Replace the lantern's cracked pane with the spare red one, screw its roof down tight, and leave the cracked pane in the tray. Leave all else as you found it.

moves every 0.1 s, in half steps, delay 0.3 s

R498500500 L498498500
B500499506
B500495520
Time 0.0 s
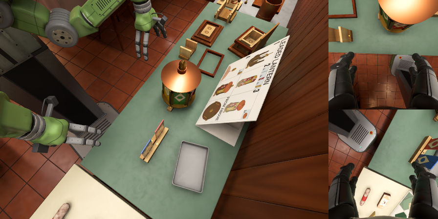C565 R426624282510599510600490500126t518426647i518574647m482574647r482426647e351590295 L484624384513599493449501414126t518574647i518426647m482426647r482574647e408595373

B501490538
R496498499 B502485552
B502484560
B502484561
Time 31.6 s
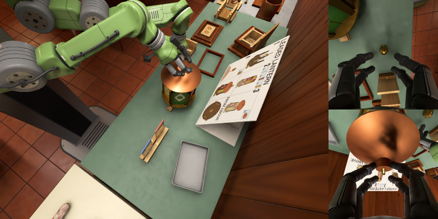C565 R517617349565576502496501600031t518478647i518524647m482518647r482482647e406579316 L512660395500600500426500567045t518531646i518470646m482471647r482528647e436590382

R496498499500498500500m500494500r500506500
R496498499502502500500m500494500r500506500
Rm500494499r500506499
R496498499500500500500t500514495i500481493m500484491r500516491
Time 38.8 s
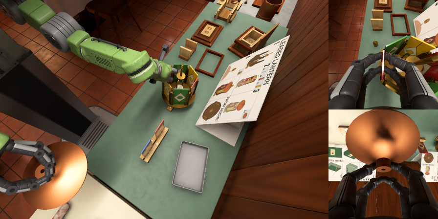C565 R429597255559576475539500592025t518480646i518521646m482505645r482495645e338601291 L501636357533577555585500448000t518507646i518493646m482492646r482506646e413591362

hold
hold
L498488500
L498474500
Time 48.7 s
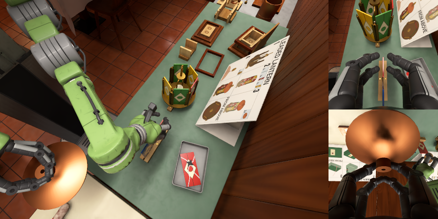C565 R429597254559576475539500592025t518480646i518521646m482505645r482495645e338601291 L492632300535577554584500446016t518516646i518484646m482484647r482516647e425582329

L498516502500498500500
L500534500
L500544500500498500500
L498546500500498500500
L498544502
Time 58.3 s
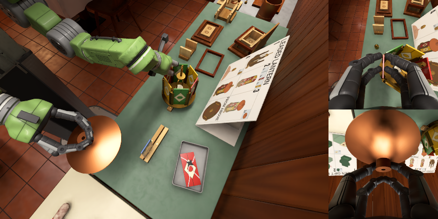C565 R452597279576562483526495596025t519480646i518521646m482505645r482495645e345606288 L499624359533578553588496452014t518515646i518486646m482486646r482514646e414597363

R578496591499488496500e585502529 L490520553455420464500i500498500r500501500e494514513
R578494589498488500500 L493522550455418466500
R578494589499488504500 L499526547455418468500
R578494589499488506500 L504528544456418470500
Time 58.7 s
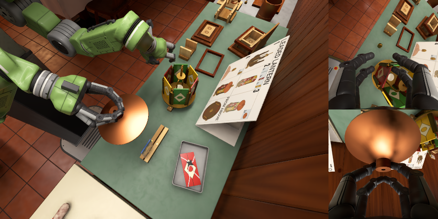C565 R470597299581557488518495598025t519480646i518521646m482505645r482495645e360607292 L495625370530585543593463507041t518529646i518471646m482471646r482529646e410602369

R577494587498490511500 L510534541456416474500
R578494589498490513500 L516538540455414478500
R578492589499488514500 L521542539456412482500
R579492587497488517500 L525544538458412483500
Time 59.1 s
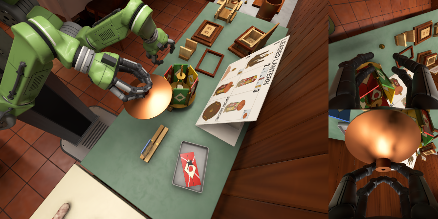C565 R487597318580560494510497599025t519480646i518521646m482505645r482495645e379601301 L496632379528591531558459570042t518529646i518471647m482471646r482529646e410609372

R577492585497488519500 L529548535459412485500
R572494580499488518500 L531550533459410489500
R549500558501492514500 L534552530462410493500
R529506535501494508500 L536554528464416494500
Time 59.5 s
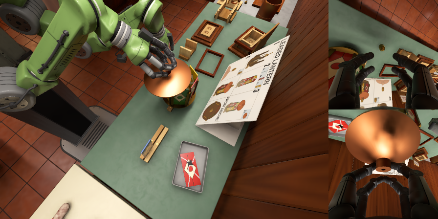C565 R505597337572569498503500600025t519480646i518521646m482505645r482495645e399586312 L502642388524596517497483598042t518529646i518471647m482471646r482529646e417613376

R511508516501496504500 L528550521471434495500
R505502507 L519542515479452498500
L507524505489476498500
R498496500 L500506500498492498500
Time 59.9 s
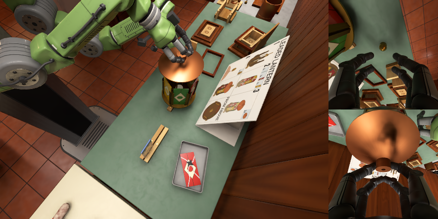C565 R516599349565576501498500600025t519480646i518521646m482505645r482495645e408576317 L510654394521598504438509578042t518529646i518471647m482471646r482529646e424615380

hold
hold
hold
hold
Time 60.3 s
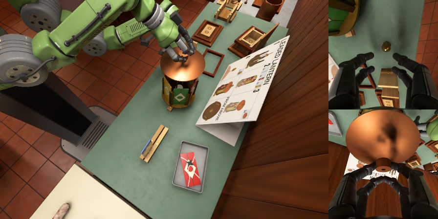C565 R516599349565576501497500600025t519480646i518521646m482505645r482495645e408575317 L512659395521598501426515566042t518529646i518471647m482471646r482529646e425615381

hold
R495496495 L495496497
hold
hold
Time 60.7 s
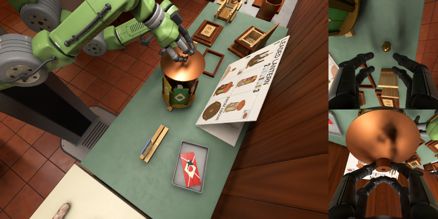C565 R516600349565576501497500600025t519480646i518521646m482505645r482495645e408575317 L512659395521598501427515566042t518529646i518471647m482471646r482529646e425615381

R496496499500500502500
hold
hold
R496500499
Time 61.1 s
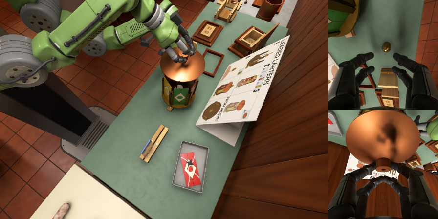C565 R516600349565576501497500600025t519480646i518521646m482505645r482495645e408575317 L512658395521598501427515566042t518529646i518471647m482471646r482529646e424615381

R498502498502500500500
R496506499
R496506499
R496506499
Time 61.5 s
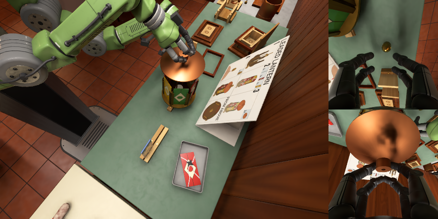C565 R516600349564577502497500600025t519480646i518521646m482505645r482495645e409575317 L512658395521598501427515566042t518529646i518471647m482471646r482529646e424615381

R496504499
R496506499
R496506499
R496506499
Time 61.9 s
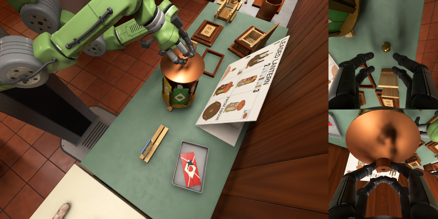C565 R517602349564577502497499600025t519480646i518521646m482505645r482495645e408576317 L512658395521598501427515566042t518529646i518471647m482471646r482529646e424615381

R496504499
hold
hold
hold
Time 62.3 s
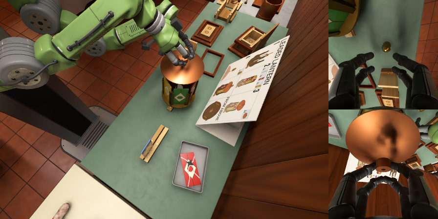C565 R517604349564577502497499600025t519480646i518521646m482505645r482495645e408577317 L512658395521598501427515566042t518529646i518471647m482471646r482529646e424615381

R496512499t500528486i501458475m500465474r500535474 L498510500500500508500
R496528499t500526488i501461478m500467477r500533477 L498522500499500518500
R496538499t500524490i501463481m500469480r500531480 L500532500499500525500
R498540498t500523490i501465482m500471481r500529481 L502534500499500525500t500498500i500503500m500502500r500498500
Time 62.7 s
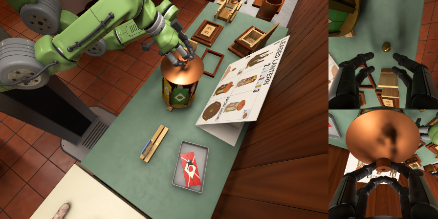C565 R516605349564576502497499600025t519480646i518521646m482505645r482495645e408578317 L512659395519598501426513566042t518529646i518471647m482471646r482529646e426615381

R496532499t500522491i501466483m500472482r500528482 L500532500499502518500i500504499m500504500r500496500
R494526499i502467484m500473483r500527483 L496528501500500510500t500491498i500514496m500513497r500487497
R494518499t500521491i502468484 L494526499t500499500i500502500m500501500r500499500
R494512499i502468485m500474484r500526484 L496522499t500493499i500509498m500509498r500491498
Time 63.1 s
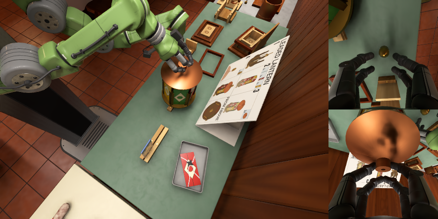C565 R517614349564577502498499600025t519480646i518521646m482505645r482495645e407582316 L512667395502600500426501567039t518527646i518473646m482473646r482527646e434611382

Ri502469485 L496514499t500488497i500516495m500516495r500484495
R496500499i502469485 Lt500481493i500526489m500526489r500474489
Ri502469485 Lt500483493i500524490m500521491r500479491
Rt500521492i502469486 Lt500481493i500525490m500514495r500486495
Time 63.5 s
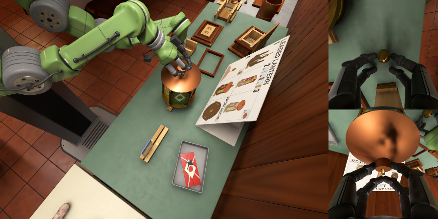C565 R516617349564576502497499600025t519479646i518521646m482505645r482495645e406583316 L512672395500600500425500566023t518520645i518482644m482484644r482516644e435611382

Ri502469486 Lt500481493
Ri502470486m500475485r500525485
Ri502470486 Li500526489m500512494r500488494
Ri502470486
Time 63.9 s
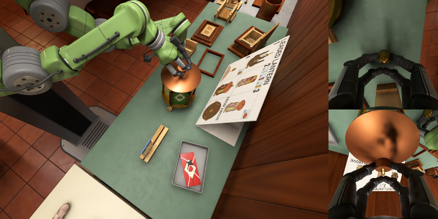C565 R516618349564577502497499600026t518479647i518521646m482505645r482495645e406583316 L512672395500600500425500566020t518519645i518483645m482494641r482505641e435611382

Ri502470486
Ri502470486
Ri502470486
Ri502470486
Ri502470486
Ri502470486
Ri502470486
Ri502470486
Rt500516494i501477490m500480489r500520489
R496500499500498500500t500505499i500492498m500493497r500507497
Rt500499500i500501500m500501500r500499500
Rt500499500i500501500m500501500r500499500
Rt500498500i500501500m500501500r500499500
R498498498t500498500i500501500m500502500r500498500
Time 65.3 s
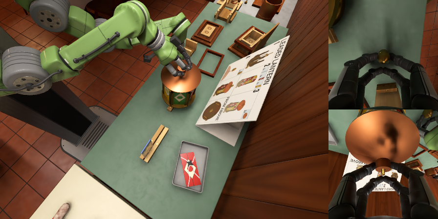C565 R516618349564577502497500600028t518478647i518522647m482506646r482494646e406583316 L512672395500600500425500566020t518519645i518483645m482494641r482505641e435611382

Rt500495500i500505500m500507500r500493500 L498494500
Rt500490499i500512499m500519500r500481500 L498480500
R496492499t500490500i500512500m500522501r500478501 L498458498
R479476498t500495500i500507500 L497436496
R463460497t501500500i500501500 L497416494500498500500
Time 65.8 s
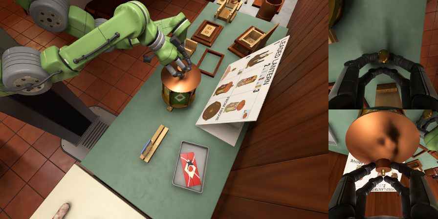C565 R516618349564577503497500600036t518474647i518526647m482511646r482489646e406583316 L512672395500600500425500566020t518519645i518483645m482494641r482505641e435611382

R452450493t500502500i500497500 L498396488500492500500
R448448481 L498382480500488502500
R437454457m500501500r500499500 L498380470498480502500
R428462430 L501382459498472502500
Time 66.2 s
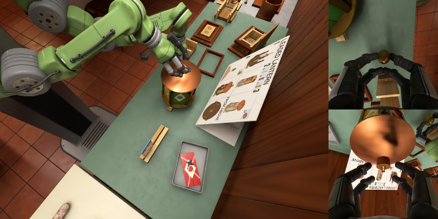C565 R512612349564577503496499600051t519467647i518535646m482530647r482470647e402585315 L512657394501600500424500565020t518519645i518483645m482494641r482505641e436608382

R425466414i500499500 L500386445500462502500
R427468414 L499392431500454500500
R440474430 L497406419500444500500
R454482450 L497418409498434500500
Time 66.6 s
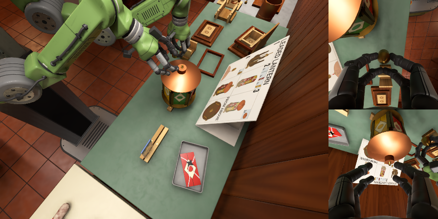C565 R498603338565576503496499600048t518468647i518532646m482531647r482469647e393592308 L512633388500600500414500552020t518519645i518483645m482494641r482505641e440595379

R475490474e485494486 L500432400498428502500e504458479
L501448398498428500500
R500498498 L499472421500442502500i500527488
L498494447500460502500
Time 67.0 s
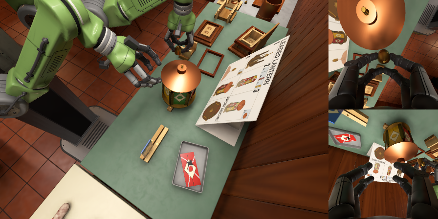C565 R487599325565576503496499600047t518468647i518532646m482531647r482469647e386594302 L512614370501600500401501510020t518519645i518483645m482494641r482505641e440578372

L498498470498478498500
L495498485498490498500
L495498493500496500500
L495498497500498500500
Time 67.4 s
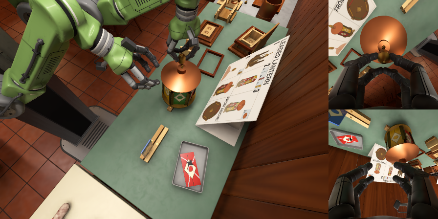C565 R487599325564577503497499600047t518468647i518532646m482531647r482469647e386593302 L512610355500600501404500473020t518519645i518483645m482494641r482505641e441575366

hold
hold
L498498498
hold
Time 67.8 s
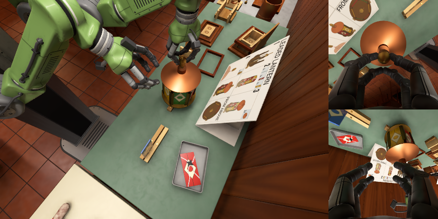C565 R487598325564577503497500600047t518468647i518532646m482531647r482469647e386593302 L512610353500600500405500469020t518519645i518483645m482494641r482505641e441575366

hold
L498500498
L498506498
L498508498
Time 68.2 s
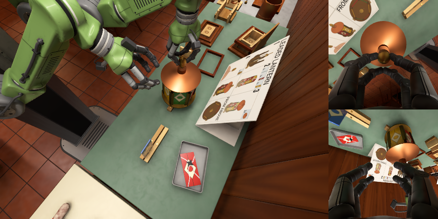C565 R487598325564577503497500600047t518468647i518532646m482531647r482469647e386593302 L512610353500600500405500470020t518519645i518483645m482494641r482505641e441575366

L498508498
L498508498
L496506499
L496506501
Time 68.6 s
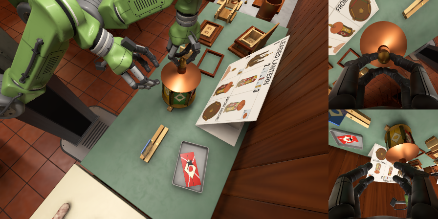C565 R487598325564577503497500600047t518468647i518532646m482531647r482469647e386593302 L512612353500600500405500469020t518519645i518483645m482494641r482505641e441577366

L496508501
hold
hold
hold
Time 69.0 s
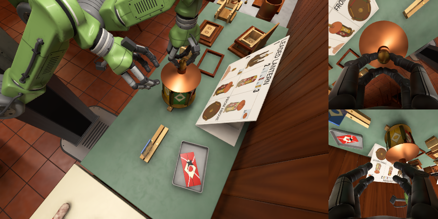C565 R487598325564577503497500600047t518468647i518532646m482531647r482469647e386593302 L513614353500600500405500470020t519519645i518483645m482494641r482505641e441578366

L502500502500546500500
L509498502500594500500
L512498500500614500500
L513498495500618498500
L511498492500618498500
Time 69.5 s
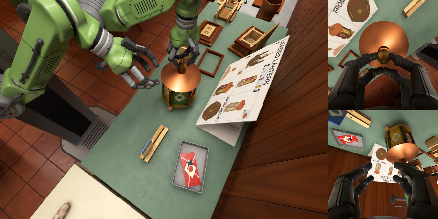C565 R487598325564577503497500600047t518468647i518532646m482531647r482469647e386593302 L513614353500600500400500491020t519518645i518483645m482494641r482505641e442577366

L510498488502618500500
L508498486502616500500t500483493i500528486
L505498485500616498500
Re502502500 L501498484500616498500e499472494
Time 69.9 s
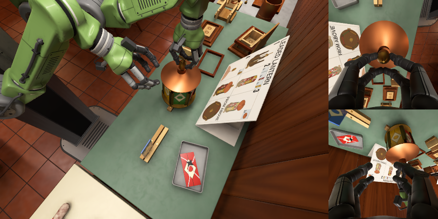C565 R487598325564577503497500600047t518468647i518532646m482531647r482469647e386593302 L517614352500600499428500570020t519518645i518482646m482494641r482505641e444572365

L497498482500616500500e502484491
L495498483500616500500e502496491
L491498483500614498500e499502492
L487498486500614498500e495504495
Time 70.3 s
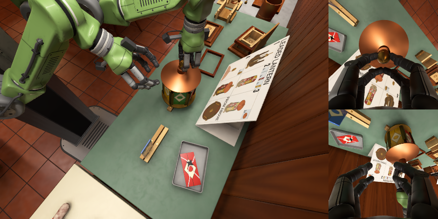C565 R487598325564577503497499600047t518468647i518532646m482531647r482469647e386594302 L518614348500600500506500600020t519519646i518483645m482494641r482505641e444567364

Re502502500 L483498487500616498500e491498496
L482498489500616500500e491500498
L480498493500616500500e489502498
L481498497500616500500e490506500
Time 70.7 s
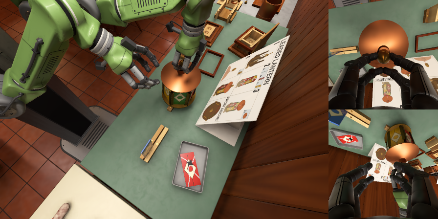C565 R487598325564577503497500600047t518468647i518532646m482531647r482469647e386594302 L516614345500600500579500561020t519519646i518483645m482494641r482505641e442568363

L480498500500616500500e490506502
L480498504500616500500e488506502
L483498505500616500500e489506504
L483498509500616498500e489504506
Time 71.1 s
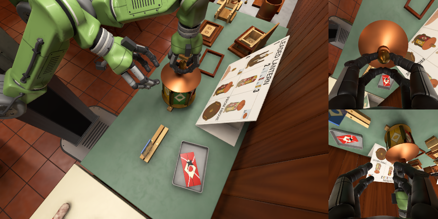C565 R487598325564577503497500600047t518468647i518532646m482531647r482469647e386594302 L513614345500600500598500481020t519519646i518483645m482494641r482505641e439569363

L486498513500616500500e491504506
Re500494500 L490498514502616500500e497504505
L492498514502608500500t499487495i501521491m500509495r500491495e501504506
L493498507500568500500t500495499i500508498m500503499r500497499
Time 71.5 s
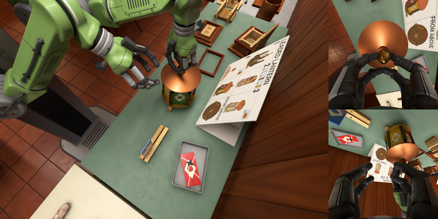C565 R487598325564577503497500600047t518468647i518532646m482531647r482469647e386594302 L510614347501600499549499413020t519519646i518483645m482494641r482505641e436570365

Lt500501500i500499500m500499500r500501500
L494498499500504500500t500501500m500499500r500501500
L495498497500492500500t500502500i500499500m500498500r500502500
L496498491500452500500t500502500i500499500m500498500r500502500
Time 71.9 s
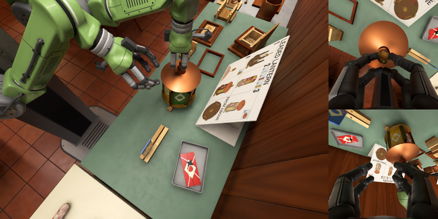C565 R487599325564577503497500600047t518468647i518532646m482531647r482469647e386594302 L509614349500600500490500401022t519519646i518482646m482494642r482506642e436570365

L499498484500406500500t500504499i500497499m500496500r500504500
L503498483500384500500t500502500m500497500r500503500e515514491
L507498482500380500500t500500499i500498499e515504491
L510498486500378500500t500500501i500499500m500492502r500508502e515498493
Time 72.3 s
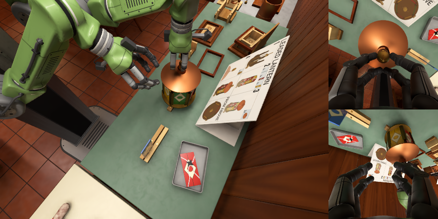C565 R487598325564577503497500600047t518468647i518532646m482531647r482469647e386594302 L509614348500600500513500401027t519522646i518479646m482491642r482508642e436572365

L512498490500378500500t500501501i500499501m500490504r500510504e517500493
Re498494498 L513498493500378500500i500499501m500489504r500511504e519502494
L513496495500378500500i500499501m500492502r500508502e518500497
L514496499500380498500m500495501r500505501e516500499
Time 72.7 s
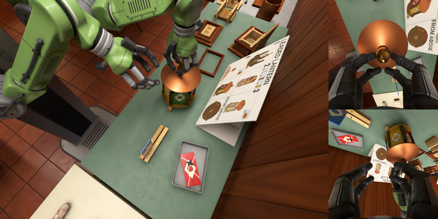C565 R487598325564577503497500600047t518468647i518532646m482531647r482469647e386594302 L511614345500600500585500448031t519523646i518477645m482486643r482514643e440573363

Re504500499 L513500506500380498500t500501500e518504501
L514496510500380500500e515500503
L512496512498378500500e513496504
Re502498500 L507498513500380500500e511504504
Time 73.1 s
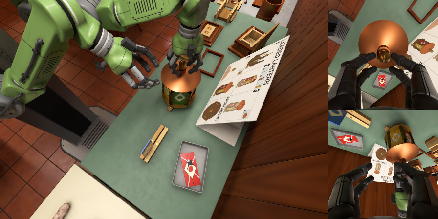C565 R487599325564577503497500600047t518468647i518532646m482531647r482469647e386593302 L515614345500600500594500533033t519524647i518475646m482476646r482524646e443573362

L503498516500380500500t500497500i500502500m500502500r500498500e505504505
L499498516500378500500t500495500i500505500m500504500r500496500e501500508
L495498517500378500500e498500509
L491498516500378500500t500495500i500505500m500504500r500496500e493502507
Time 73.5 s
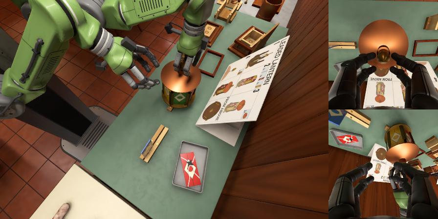C565 R487599325564577503497500600047t518468647i518532646m482531647r482469647e386593302 L518614347500600500533500594034t519525647i518475646m482476646r482524646e445573364

L488498514500380500500t499500500i500505500m500504500r500496500e493504507
L486498513500380500500i500499500m500504501r500496501e493504505
L482498512500380500500t500501500i500499500m500504501r500496501e489504506
Re502500500 L479498508500380500500m500505500r500496500e485498505
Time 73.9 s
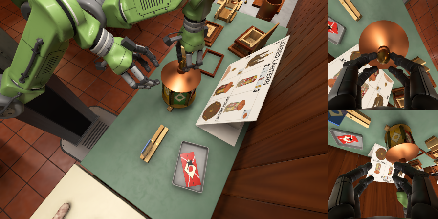C565 R487598325564577503497500600047t518468647i518532646m482531647r482469647e385593302 L517614351500600500447500585024t519520647i518480647m482480646r482520646e444573365

L478498502500380500500m500506500r500494500e486500503
L479498498500380500500m500506500r500494500e488508500
L481498495500386500500m500505500r500495500e490512500
L487498496500428500500m500506500r500494500e496508499
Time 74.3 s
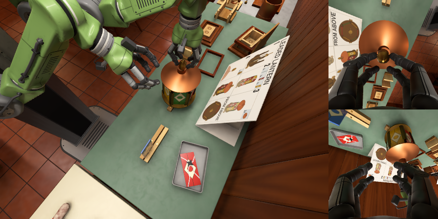C565 R487599325564577503497500600047t518468647i518532646m482531647r482469647e385593302 L514614353500600500401500512027t519521647i518479647m482485647r482515647e440573366

Lm500506500r500494500e500502500
L496498499500496500500m500505500r500494500
Lt500491497i500512496m500511495r500490495
Lt500497500i500503500m500503499r500497499
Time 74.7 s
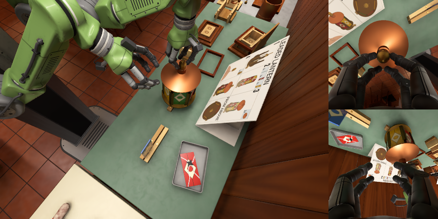C565 R487598325564577503496500600047t518468647i518532646m482531647r482469647e386593302 L511614353501600500414500449027t519521647i518479647m482492647r482509647e439575366

L498498498t500499500i500501500m500503499r500497499
L500498500500524500500t500493498i500512496m500514494r500486494
L507498503500570500500t500484493i500524490m500524486r500475486
L513498502500606500500t500480491i500530486m500530481r500470481
